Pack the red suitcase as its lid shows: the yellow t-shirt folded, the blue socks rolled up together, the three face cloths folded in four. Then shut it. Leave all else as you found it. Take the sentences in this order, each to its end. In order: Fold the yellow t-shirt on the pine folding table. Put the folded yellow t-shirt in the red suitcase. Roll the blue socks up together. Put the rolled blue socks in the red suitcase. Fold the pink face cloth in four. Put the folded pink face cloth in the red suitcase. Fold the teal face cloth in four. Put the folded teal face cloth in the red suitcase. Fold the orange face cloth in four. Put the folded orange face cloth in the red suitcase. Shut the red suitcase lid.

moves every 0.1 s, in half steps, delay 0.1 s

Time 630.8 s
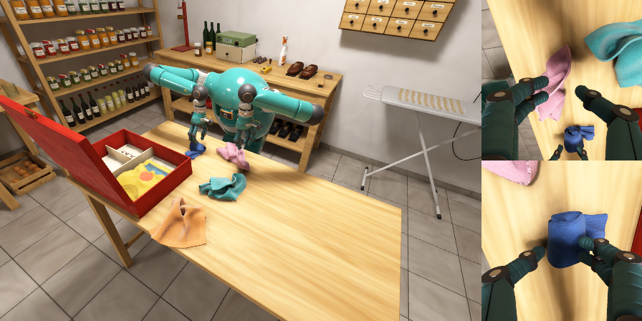C538 R454662493492598485452482414044t500469646i512530646m488530647e393597538 L511641458500600500437500423035t500527645i512475647m488474647e581607468

R504512506
R503514504
R500516500
R500516500
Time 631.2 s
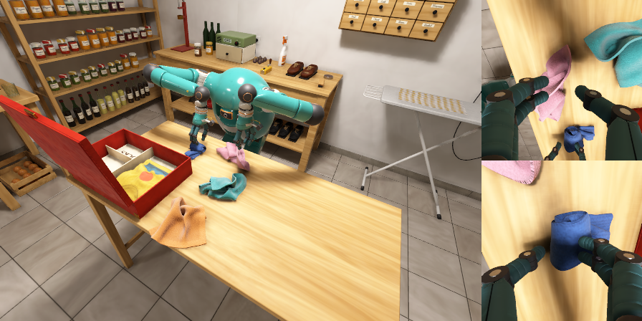C538 R454665494491598483451481415044t500469646i512530646m488530647e394597538 L511641458500600500437500423035t500527645i512475647m488474647e581607468

R500516500
R500514500
R500516500
R500516500
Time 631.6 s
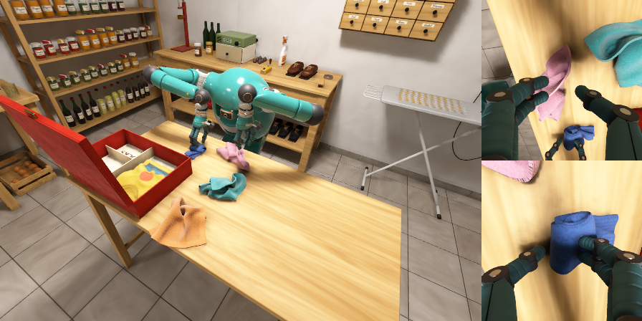C538 R454668494491598483451481415044t500469646i512530646m488530647e394599537 L511641458500600500437500423035t500527645i512475647m488474647e581607468

R500516500
R500514500
R498512499
hold
